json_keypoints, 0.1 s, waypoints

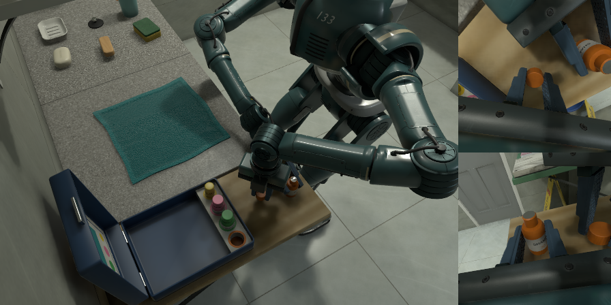R 309 320 34, -8 97 -24, 100 8 1, 30. L 390 309 36, 0 0 -100, -71 70 0, 25. Base. Camera 632 701 837, -22 -54 -81, -93 38 0
{"right": {"points": [318.6, 203.5, 63.1, 284.1, 317.4, 33.9, 333.7, 321.6, 34.2]}, "left": {"points": [389.4, 308.9, 155.6, 373.7, 324.7, 35.6, 405.8, 293.1, 35.7]}, "base": [0.0, 0.0, 0.000]}

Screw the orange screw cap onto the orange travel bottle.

{"right": {"points": [318.8, 203.1, 63.8, 298.6, 318.0, 33.8, 319.3, 319.8, 34.0]}, "left": {"points": [390.1, 308.6, 174.7, 382.4, 316.0, 54.8, 396.8, 301.9, 54.7]}, "base": [0.6, -0.5, 0.000]}
